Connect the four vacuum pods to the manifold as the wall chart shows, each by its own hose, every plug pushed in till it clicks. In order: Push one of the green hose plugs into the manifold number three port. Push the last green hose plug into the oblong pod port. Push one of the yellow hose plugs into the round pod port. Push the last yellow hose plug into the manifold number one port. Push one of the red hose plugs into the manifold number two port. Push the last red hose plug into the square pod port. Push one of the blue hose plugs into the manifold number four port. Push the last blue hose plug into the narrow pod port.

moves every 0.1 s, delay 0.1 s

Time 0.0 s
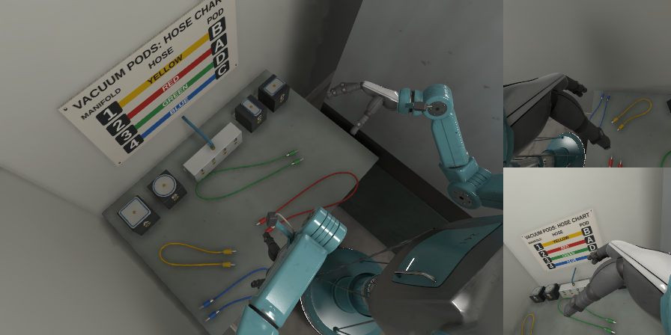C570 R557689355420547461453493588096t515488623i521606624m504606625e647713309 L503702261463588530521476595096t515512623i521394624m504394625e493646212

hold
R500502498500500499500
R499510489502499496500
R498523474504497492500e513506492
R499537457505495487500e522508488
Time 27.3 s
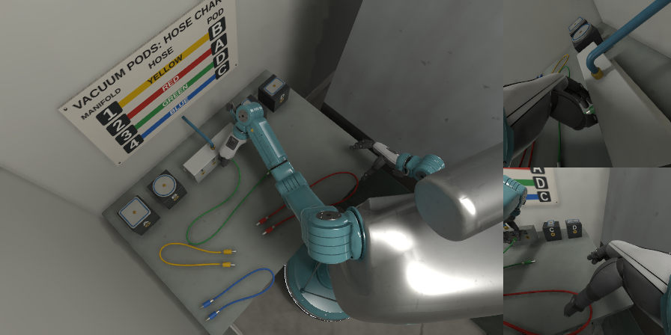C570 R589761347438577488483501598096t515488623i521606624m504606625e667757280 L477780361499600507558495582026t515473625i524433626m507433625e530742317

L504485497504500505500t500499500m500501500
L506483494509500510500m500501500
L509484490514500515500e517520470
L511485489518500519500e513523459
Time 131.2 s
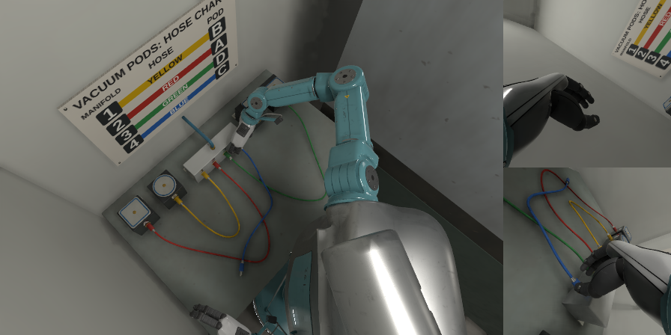C570 R487774370490599513441505420026t515526625i524567625m506567625e565689373 L464726231413539529529589466026t515474624i524433626m506433625e572742169

R510488491517500518500e554526473
R509489492516500516500e546528470
R506492494511500512500e531525473
R502496497506500506500e516515484
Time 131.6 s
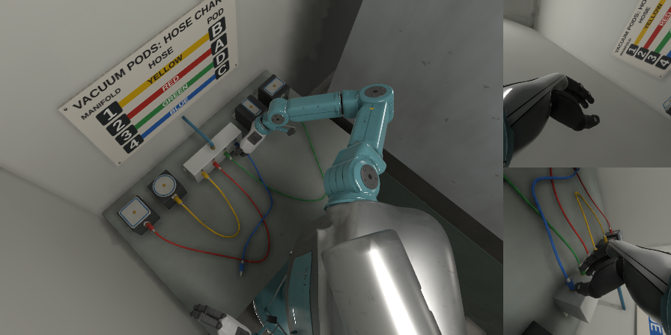C570 R491769367468587536439510421025t515526625i524567625m506567625e585698363 L464726231413539529529589466026t515474624i524433626m506433625e572742169

hold
hold
hold
hold
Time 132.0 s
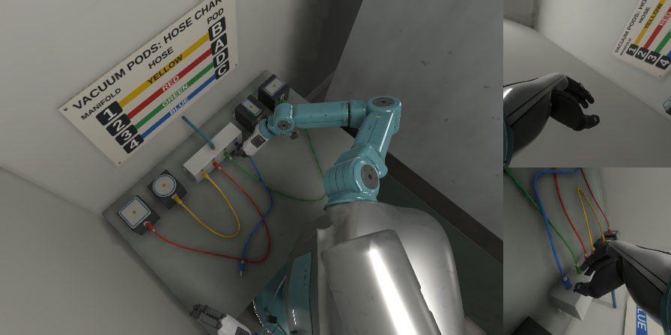C570 R491767367463584541438511422025t515526625i524567625m506567625e589702359 L464726231413539529529589466026t515474624i524433626m506433625e572742169

hold
R501501493500495499500e500505497
R502501485500489498500e500510494
R502501472501482497500e498513494
R502502462502475496500e493505502
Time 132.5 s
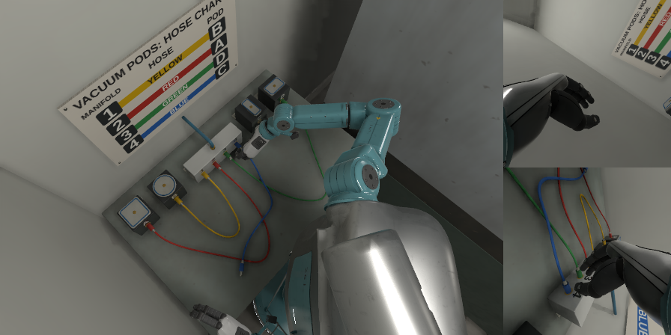C570 R492768364461584538445512418025t515526625i524567625m506567625e589704358 L464726231413539529529589466026t515474624i524433626m506433625e572742170

R503502456503470495500e487496511
R503501454503469495500e481490516
R503501453503468495500
R503501452504468496500
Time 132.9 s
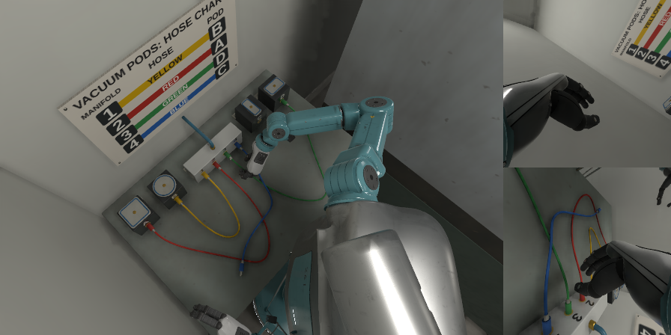C570 R492769345454585524482518403025t515526625i524567625m506567625e584704361 L464726231413539529529589466026t515474624i524433626m506433625e572742169

R502502452504468497500
R502502453504468497500
R503502453505468498500
R503501454505469498500e462518499
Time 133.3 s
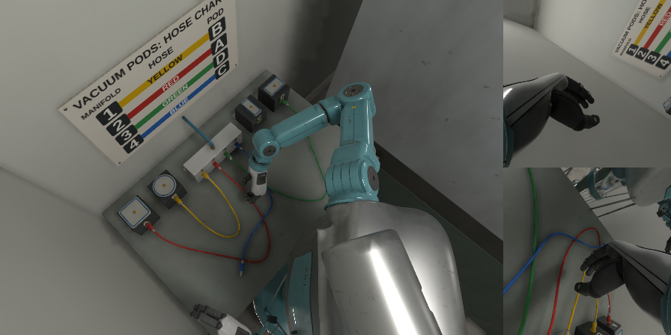C570 R493769324451587507529524407025t515526625i524567625m506567625e569700369 L464726231413539529529589466026t515474624i524433626m506433625e572742170

R503501454505469499500
R503501452505468500500
R502502452505468501500
R501502452505468501500
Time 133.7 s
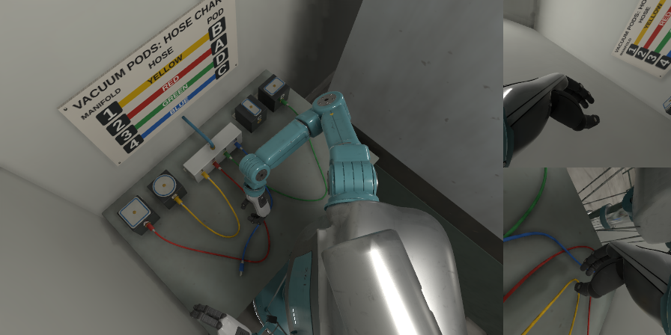C570 R495770304452587492567530433025t515526625i524567625m506567625e554711365 L464726231413539529529589466026t515474624i524433626m506433625e572742170

R501502452505470502500
R501504453505472502500
R502508456503479502500
R502512461502486501500
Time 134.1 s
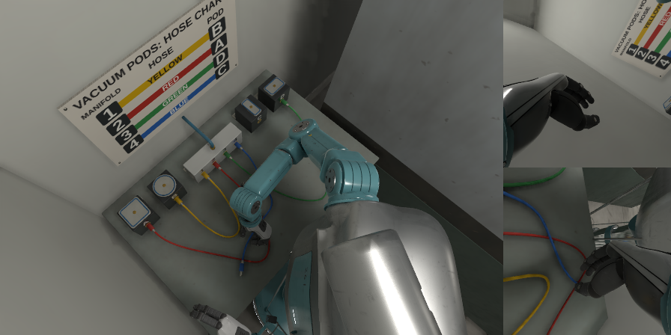C570 R495771283457587478588536471025t515526625i524567625m506567625e538726351 L464726231413539529529589466026t515474624i524433626m506433625e572742170

R502512471501493501500
R501509481
R501505491
hold
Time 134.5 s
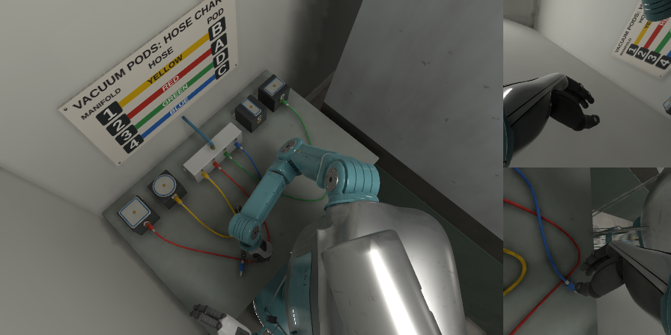C570 R496776270459587474591538484025t515526625i524567625m506567625e531733340 L464726231413539529529589466026t515474624i524433626m506433625e572742170

hold
hold
R495505496504500492500
R489510491509500483500
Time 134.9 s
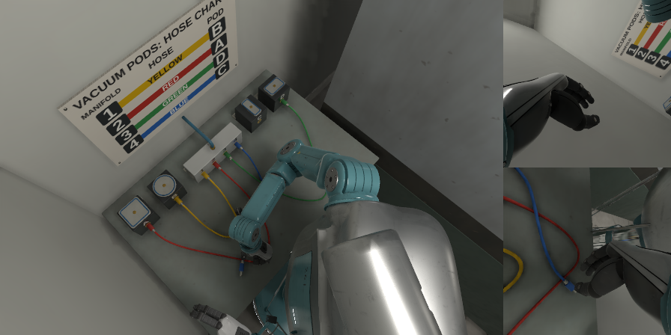C570 R496777270460588475591537484025t515526625i524567625m506567625e531733340 L464726231413539529529589466026t515474624i524433626m506433625e572742170

R483513486513500476500e453499460
R481516485514500474500e445489459
R485519488512500479500e455487466
R491520494508500487500e473490476
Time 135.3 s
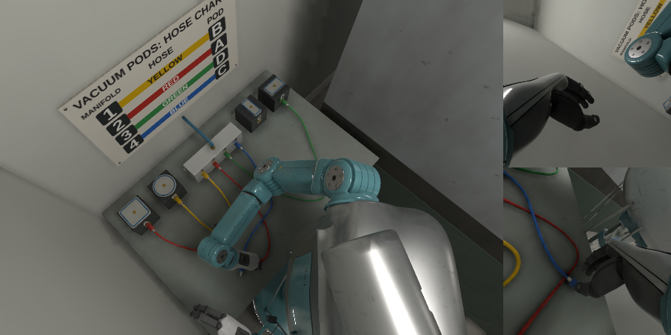C570 R490783264492599491599507488025t515526625i524567625m506567625e514732325 L464726231413540529529589466026t515474624i524433626m506433625e572742170

R496517500504500494500e489496489
R499513503e499499498
R500509504
R500505505t500503500i500498500m500497500
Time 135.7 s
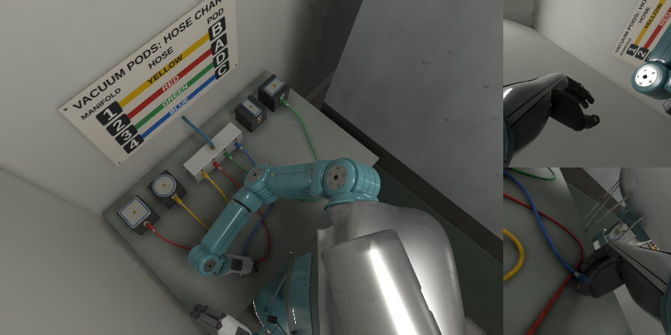C570 R489790265500600497599499488025t515526625i524567625m506567625e507730319 L464726231413539529529589466026t515474624i524433626m506433625e572742169

R501503504t500505500i500496500m500495500
Ri500496500
Rt502506500i500496500m500495500
Rt502507500i500495500m500495500
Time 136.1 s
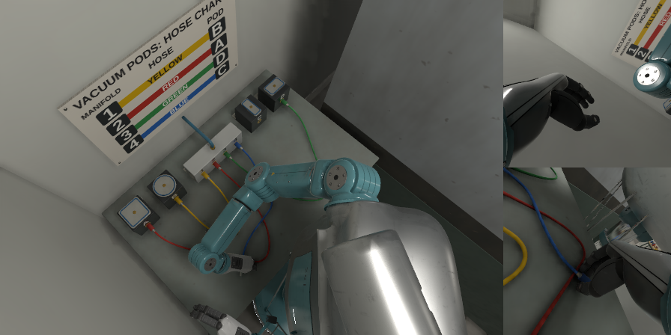C570 R489790265500600496599500488020t513528625i524564625m506563625e507730320 L464726231413539529529589466026t515474624i524433626m506433625e572742169

Ri500495500m500495500
Rt502508499i500495500m500495500
Rt502505499i500495500m500497500
R502503501i500495500m500500499
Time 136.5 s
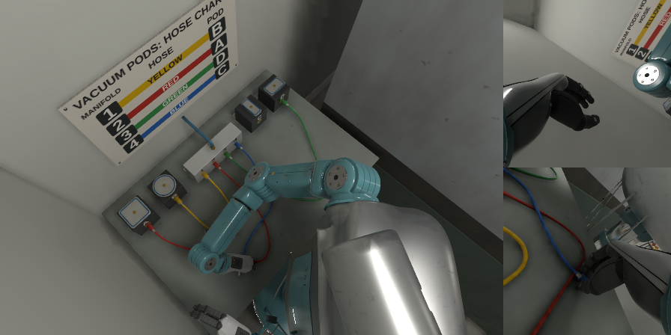C570 R489790265499600496599500488013t513530626i524558626m506558626e507730320 L464726231413539529529589466026t515474624i524433626m506433625e572742170

Rt503507498i500499499m500498499
Rt503513497i499497498m500495498
Rt503517496i498495498m500493498
R501502501t503518495m499493497
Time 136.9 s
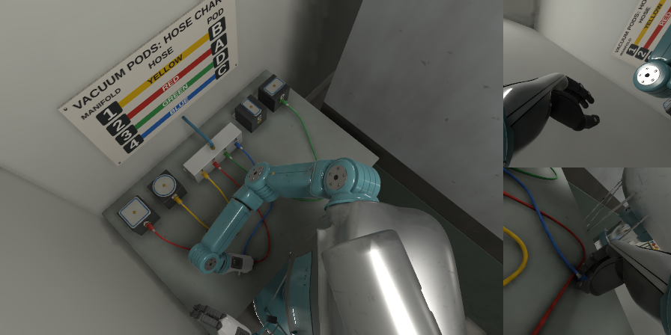C570 R489790265499600496599500488011t513531625i524557625m506557625e507730320 L464726231413539529529589466026t515474624i524433626m506433625e572742169

R501500501i499494498
R501497501499501499500
R501492501498503500500t503515496i499495498
R501487503496506501500t502513497m500494498
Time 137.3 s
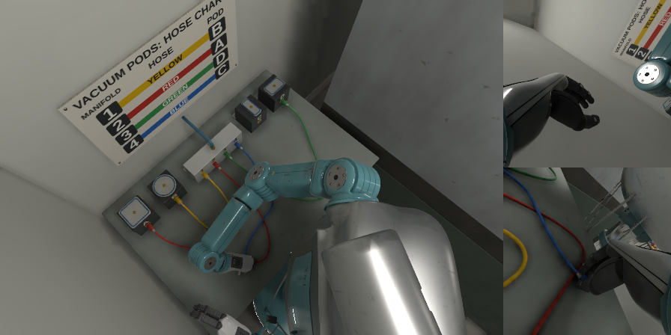C570 R489790266500600496599500488010t514532625i524557625m506557626e507730320 L464726231413539529529589466026t515474624i524433626m506433625e572742169

R502484505493511501500i499496499
R503483506490515502500
R503484507488517503500
R502485507489516504500
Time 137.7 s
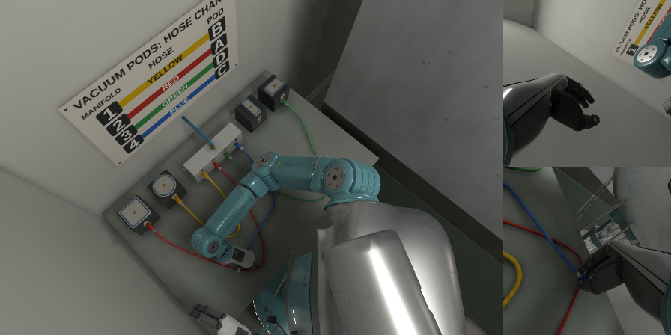C570 R490782267495599485595500470010t514533625i524558626m506558626e512730329 L464726231413539529529589466026t515474624i524433626m506433625e572742169

R502488506492512503500
R501492504494508502500
R501497502497504501500
R500499500
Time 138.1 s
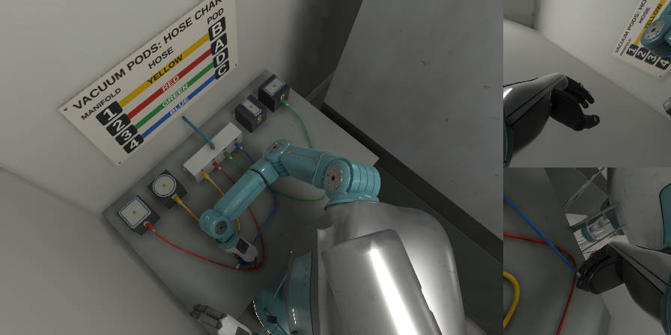C570 R490778269488596475589500455010t514533625i524558626m506558626e520729339 L464726231413539529529589466026t515474624i524433626m506433625e572742169

hold
hold
hold
R501500505500504501500
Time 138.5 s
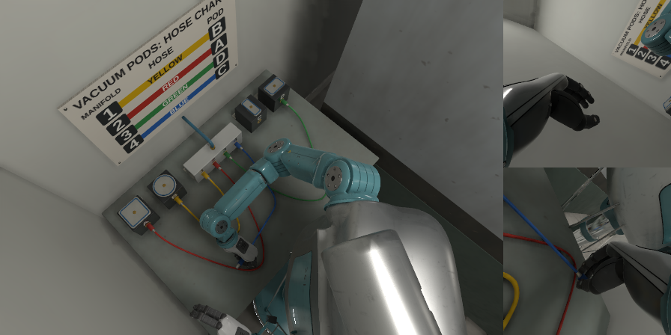C570 R490778269488596475589500455010t514533625i524558626m506558626e521729339 L464726231413539529529589466026t515474624i524433626m506433625e572742169

R502500511499509502500
R504498521499515504500
R505497529499521505500
R506497533500525506500
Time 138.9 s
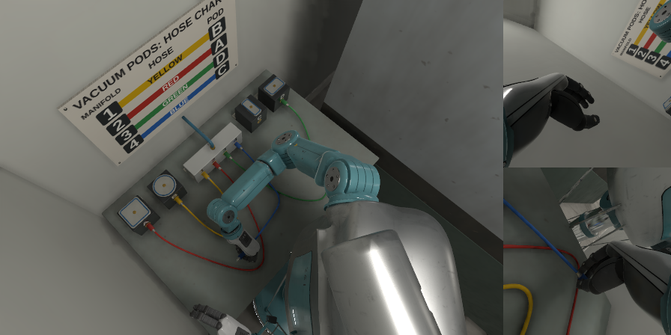C570 R491777274482596477583502444010t514533625i524558626m506558626e527728345 L464726231413539529529589466026t515474624i524433626m506433625e572742169

R506498534500526506500
R505497534501526507500
R505497534502526507500
R505497534502526507500
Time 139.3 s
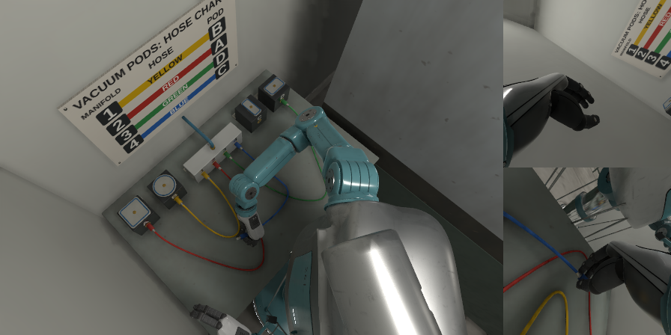C570 R493776290464593489552510415010t514533625i524558626m506558626e544718360 L464726231413539529529589466026t515474624i524433626m506433625e572742169

R505497534503526506500
R505497533503526506500
R505497533504526506500i499495498e522466514
R504496533504526505500t502513496i499494498m500493497e522472509
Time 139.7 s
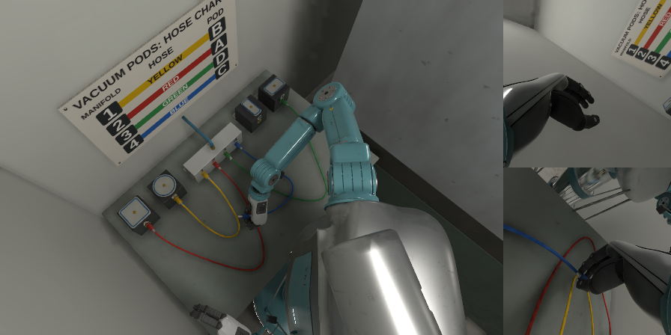C570 R495774306456589509515517403010t514533625i524558626m506558626e556703370 L464726231413539529529589466026t515474624i524433626m506433625e572742169

R504496532504526505500t502514496
R504497531505526504500t502515495i498494498m500492496
R504498533506526504500t502516495i498493498
R504498535507527503500
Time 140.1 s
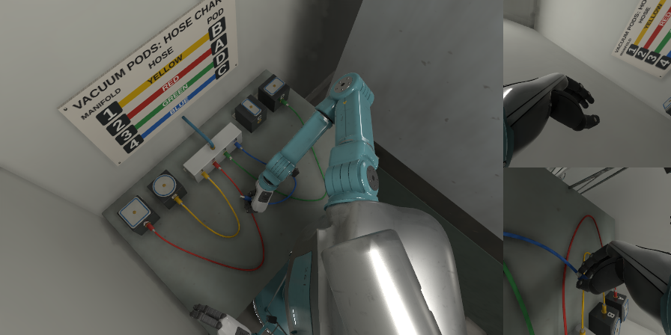C570 R496773320457585531478523405010t514533625i524558626m507558626e567694371 L464726231413539529529589466026t515474624i524433626m506433625e572742169

R506499536507526502500
R509500537505521500500
R513502539503516499500e528498487
R517504541502511498500t502514496i499494498m499493497e530495486
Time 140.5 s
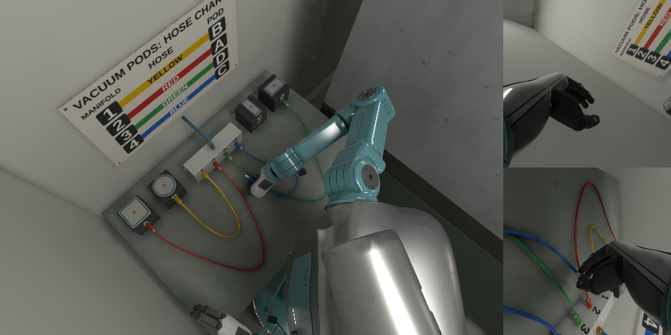C570 R499772336469581550448529420010t514533625i524557626m507558626e582699364 L464726231413539529529589466026t515474624i524433626m506433625e572742169

R521504542500507497500t502512496i499495498e530493485
R522504542499505496500m499494497e526494485
R522504542499505497500e522494486
R522505543500505497500e520499485
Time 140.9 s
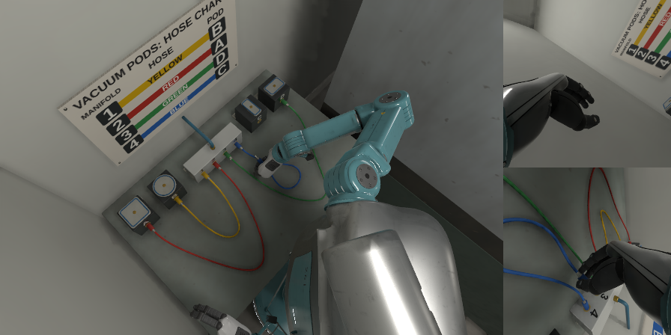C570 R508773354477582552441531425010t515533625i524558626m506558626e594696359 L464726231413539529529589466026t515474624i524433626m506433625e572742169

R522505543500505497500e516504485
R521504542499505497500e513508485
R520504541499505497500e508513486
R515506538499504497500e501519489
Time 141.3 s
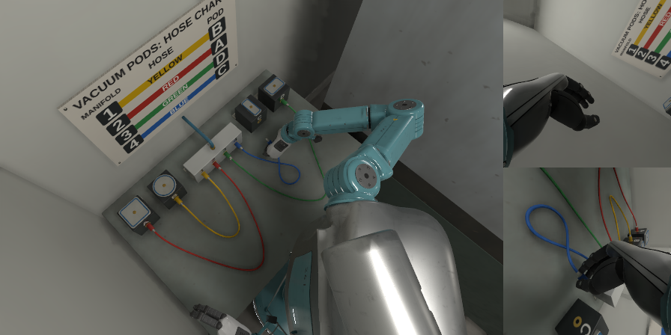C570 R518775372485584552437532429010t515533625i524558626m506557626e601696353 L464726231413539529529589466026t515474624i524433626m506433625e572742169

R507508534498503497500e493522494
R496510528498501497500e485523500
R490511521498500497500e480521505
R489509514499500497500e482514507
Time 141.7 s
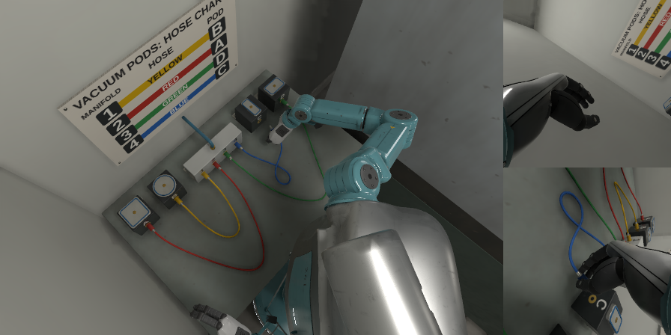C570 R519779385489586550436532430010t515533625i524558626m506557626e599705350 L464726231413539529529589466026t515474624i524433626m506433625e572742169

R492505508499501498500
R496502504t500512497
R499501501
hold
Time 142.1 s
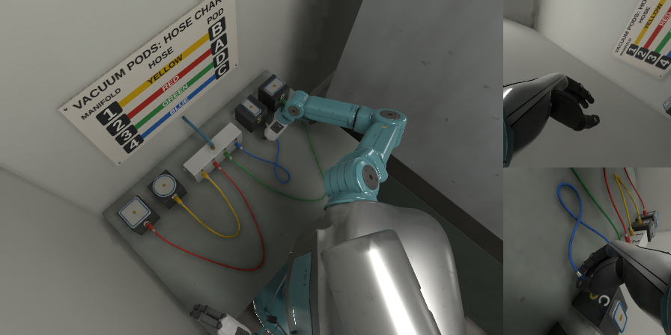C570 R517781388492587548436533430010t515533625i524558626m506557626e593709352 L464726231413539529529589466026t515474624i524433626m506433625e572743169

hold
hold
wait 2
R498500502496499495500
R496500503491498491500
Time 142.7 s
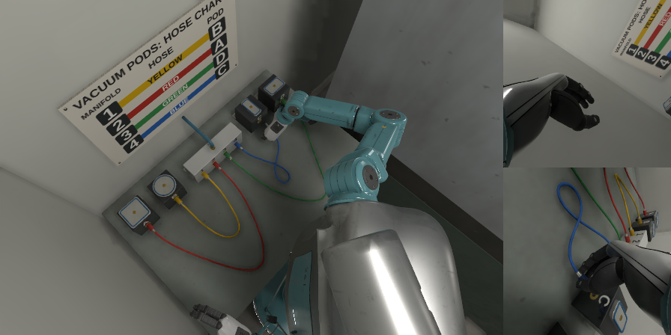C570 R517781388492587549436533430010t515533625i524558626m506557626e593709352 L464726231413539529529589466026t515474624i524433626m506433625e572743169

R493500505486497487500
R492501506484497484500
R492500507485497484500t499513496i499494498m500494498
R492499507488498486500
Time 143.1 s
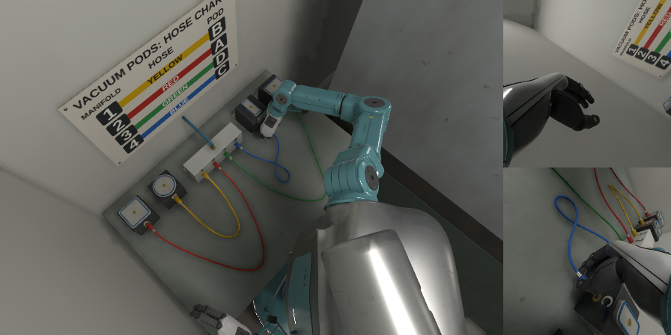C570 R515782389504594535444531423010t515533625i524558626m506557626e580705362 L464726231413539529529589466026t515474624i524433626m506433625e572743169

R493498507493499491500t499514496i499493498
R493499507
R494500506t500513496
R494500506t501513496
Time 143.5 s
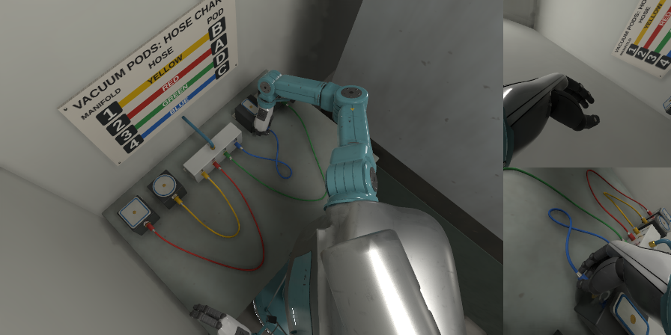C570 R512782392519596521450528418010t514533625i525558626m506558626e567703368 L464726231413539529529589466026t515474624i524433626m506433625e572743169

R495500505
R495499505
Rt500514496i497492497m499491496
hold
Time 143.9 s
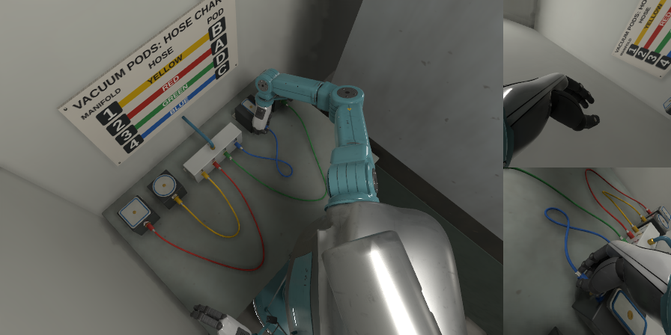C570 R511782393520596520451528418010t515534625i525559626m507559627e564703368 L464726230413539529529589466026t515474624i524433626m506433625e572743169

R496500504t499513496i497490496
Ri498490496
hold
R497499503
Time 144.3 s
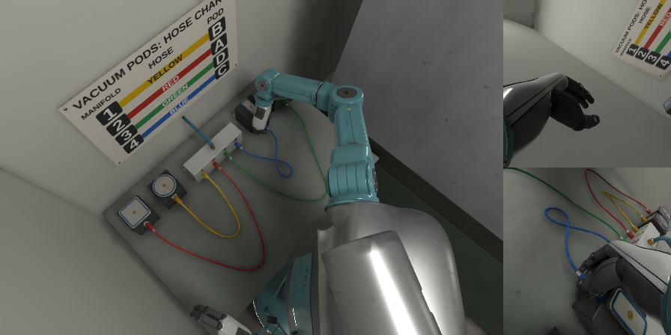C570 R511782393520596520451528417009t516535625i525560626m506559627e564704368 L464726230413539529529589466026t515474624i524433626m506433625e572743169

R500499500
R504499497
R508500493502500502500
R510501490506500507500t499512497i498492498m500492497
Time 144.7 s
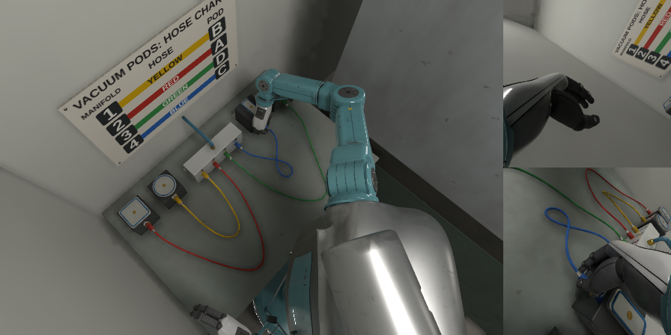C570 R512781392519596521451528418009t515534625i525558625m506558626e566703368 L464726231413539529529589466026t515474624i524433626m506433625e572743169

R510501489514500515500t499510497i498494498m500493497
R509500492518500519500
R508499494518500519500t500512496
R505500496513500514500m500494497
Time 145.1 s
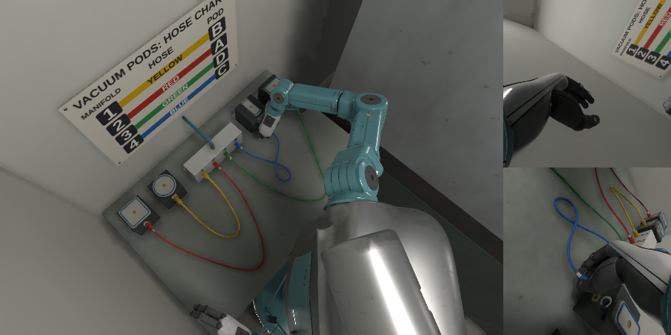C570 R515782389502593537445532423010t514533625i524557625m506558626e583705361 L464726231413539529529589466026t515474624i524433626m506433625e572743169

hold
hold
hold
hold
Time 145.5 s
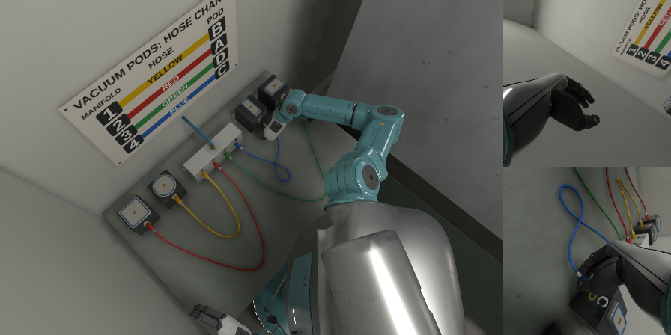C570 R516781388491587548441534427010t514533625i524557625m507558626e591707355 L464726231413539529529589466026t515474624i524433626m506433625e572743169

hold
hold
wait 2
R499500501497501496500
R497500503492502491500
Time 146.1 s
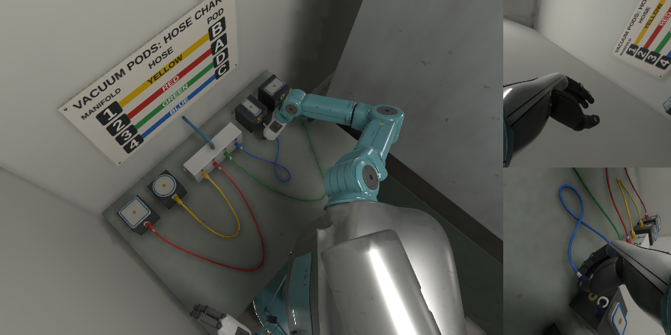C570 R516781388492588547441534427010t514533625i524557625m507558626e591707355 L464726231413539529529589466026t515474624i524433626m506433625e572743169

R495500504488502487500
R494500505485503485500
R493499506487503487500
R493498507491502490500
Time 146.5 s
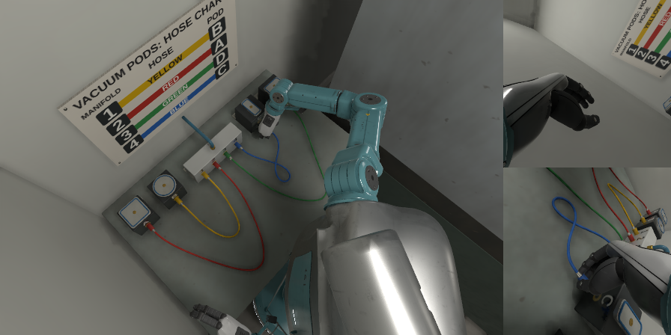C570 R514782390510595531444531423010t514533625i524557625m507558626e580704363 L464726231413539529529589466026t515474624i524433626m506433625e572743169

R494499506495501494500
R494499506
R494500506
R495500505
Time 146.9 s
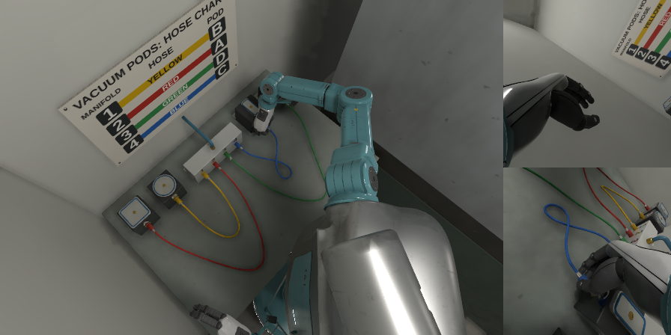C570 R512781392517595524445530422010t514533625i524557625m507558626e570703367 L464726231413539529529589466026t515474624i524433626m506433625e572743169

R496500504t501511497
R496500504
hold
Rt501513497m499493497
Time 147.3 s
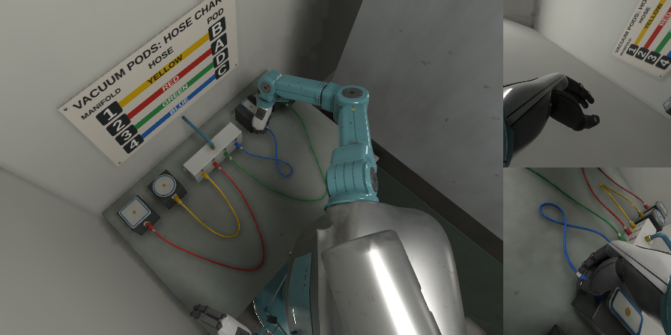C570 R510781393517595524445530422010t515533625i524558625m507558626e568703368 L464726230413539529529589466026t515474624i524433626m506433625e572743169

Rt500514496i498493498m499492497
Rt500515496
Ri498492497m500491496
R499499502500499500500t501522492i498487495m499487494
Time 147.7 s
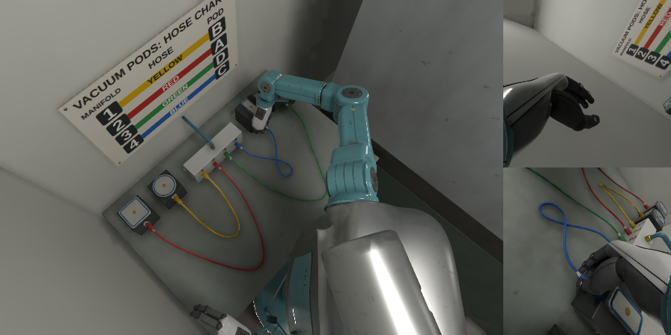C570 R510781393517595524445530422010t515534625i524559626m506558626e568703368 L464726230413539529529589466026t515474624i524433626m506433625e572743169

R498498503500497500500t503532485i496482492m499482490
R497497505500496499500t503534484
R496497506500496499500m499482490
R495498507500497500500i497482492
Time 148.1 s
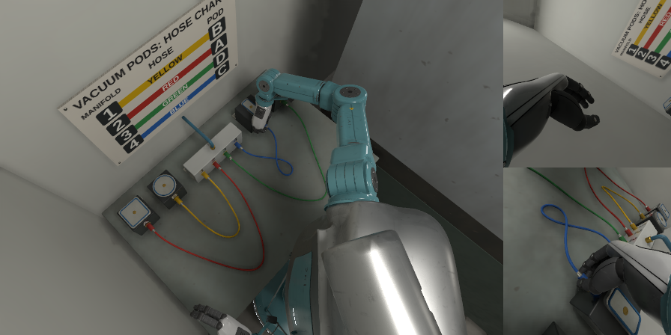C570 R510781394518595524449530419008t514535625i523558626m507558626e566703368 L464726230413539529529589466026t515474624i524433626m506433625e572743169

R494498508500498500500i497481492m499481490
R492497510t505533484i498481492m503482490
R491497511
R492498511
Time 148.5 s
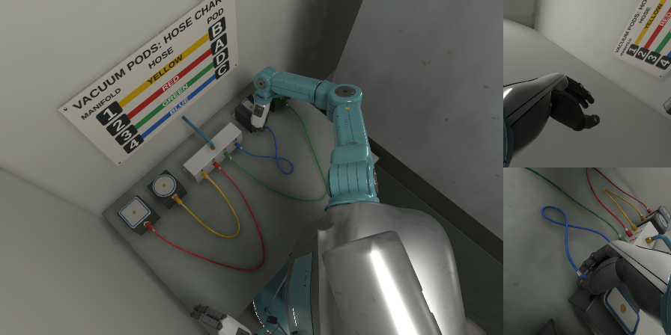C570 R510781395518596523452529417008t515536624i524559626m504559626e563703369 L464726230413539529529589466026t515474624i524433626m506433625e572743169

R493498511
hold
R495497509
hold
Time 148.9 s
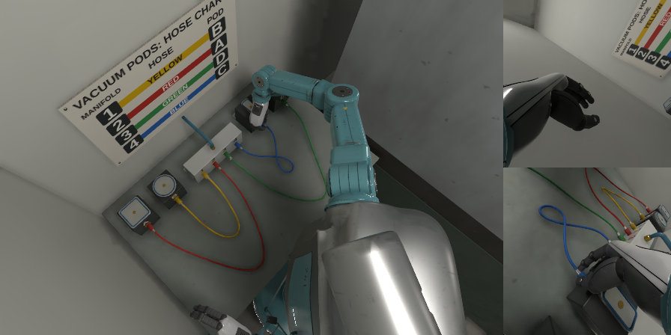C570 R508781397518596523452529417007t518538624i528561626m502559627e561703369 L464726230413539529529589466026t515474624i524433626m506433625e572743169

R494498507
hold
hold
R497499503
R499499500e506495501
